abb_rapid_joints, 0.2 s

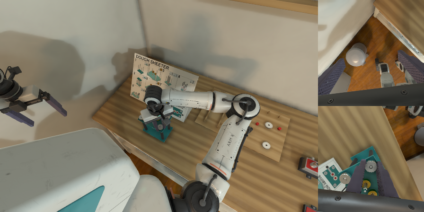R joints 100 55 -91 119 -81 93 -119, 390 -221 175, 0 0 -100, -6 100 0, 26. L joints 131 31 -114 73 123 -99 37, 509 222 348, 0 0 -100, 0 -100 0, 128. Torso joints 393. Base. Camera 44 -180 890, 54 -8 -84, -30 -95 -10
T_ROB_R: MoveAbsJ [100.5,54.6,-91.2,119.0,-81.3,93.5,-118.8], vmax, fine, tool0;
T_ROB_R: g_MoveTo 25.7;
T_ROB_L: MoveAbsJ [130.6,31.3,-114.2,73.3,122.7,-99.0,37.1], vmax, fine, tool0;
T_ROB_L: g_MoveTo 128.0;
Set_torso [392.9];
Set_base [0.0,0.0,0.0];

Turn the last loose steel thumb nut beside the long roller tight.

T_ROB_R: MoveAbsJ [101.5,54.6,-92.5,118.8,-81.0,92.9,-92.1], vmax, fine, tool0;
T_ROB_R: g_MoveTo 0.0;
T_ROB_L: MoveAbsJ [130.5,31.3,-114.2,73.2,122.7,-99.0,37.1], vmax, fine, tool0;
Set_base [-0.1,0.0,0.0];
